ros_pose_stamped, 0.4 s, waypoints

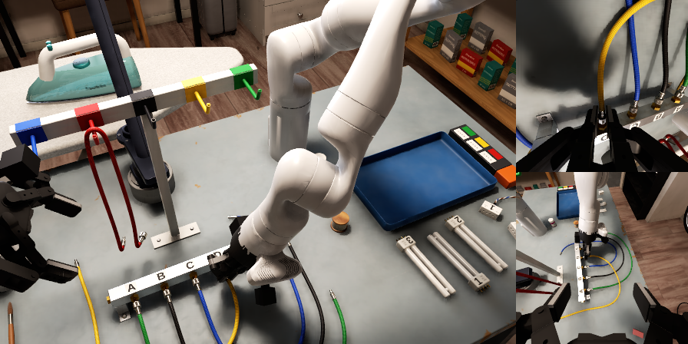R 338 -177 344, 20 63 -75, 95 -31 -1, 85. L 316 32 56, -30 -30 -90, -10 -93 35, 12. Camera 713 -136 779, -59 34 -73, 51 86 -1
right_pose: {position: {x: 0.3378, y: -0.1771, z: 0.3437}, orientation: {x: -0.757, y: -0.550, z: -0.284, w: 0.211}}
right_gripper: {position: 0.0853}
left_pose: {position: {x: 0.3159, y: 0.0317, z: 0.0563}, orientation: {x: 0.973, y: -0.078, z: -0.141, w: 0.166}}
left_gripper: {position: 0.0117}

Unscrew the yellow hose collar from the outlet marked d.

right_pose: {position: {x: 0.3379, y: -0.1772, z: 0.3439}, orientation: {x: -0.756, y: -0.550, z: -0.285, w: 0.211}}
right_gripper: {position: 0.0854}
left_pose: {position: {x: 0.3139, y: 0.0254, z: 0.0571}, orientation: {x: 0.990, y: -0.058, z: -0.131, w: 0.014}}
left_gripper: {position: 0.0079}
